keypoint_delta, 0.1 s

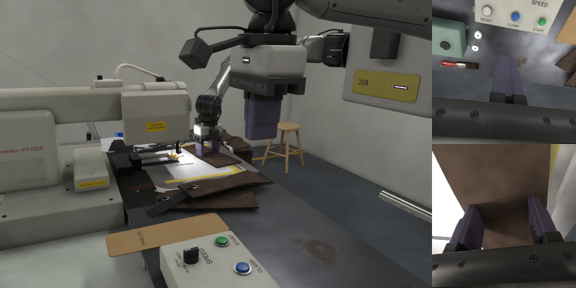R -23 374 1139, 0 100 0, 82 0 58, 58. L 60 101 404, 0 100 0, -40 0 92, 0. Camera 390, 1 29 96, 100 -2 0

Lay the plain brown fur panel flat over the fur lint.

R501507500503500503496500498 L500500500499500503502500495
